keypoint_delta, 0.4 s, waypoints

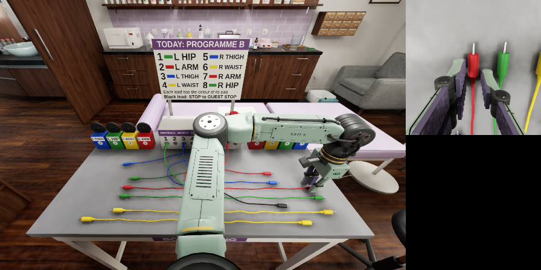R 390 481 309, 4 100 0, 1 0 -100, 18. Base. Head 0 39. Camera 511, 0 63 78, 100 0 0

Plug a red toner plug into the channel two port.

R500508500500500500500500500
